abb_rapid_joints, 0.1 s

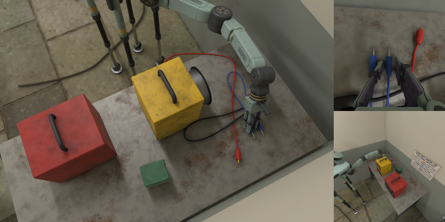R joints -15 89 71 52 95 73 -5, 973 -220 24, 35 -41 -84, -54 -82 17, 30. Torso joints 564. Base. Camera 904 -691 1082, -23 26 -94, 77 63 -1
MoveAbsJ [-14.5,89.4,71.4,52.1,94.8,72.5,-5.2], vmax, fine, tool0;
g_MoveTo 29.7;
Set_torso [564.1];
Set_base [0.0,0.0,0.0];

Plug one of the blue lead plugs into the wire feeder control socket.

MoveAbsJ [-14.5,89.3,71.4,52.3,94.9,72.5,-5.4], vmax, fine, tool0;
g_MoveTo 0.0;
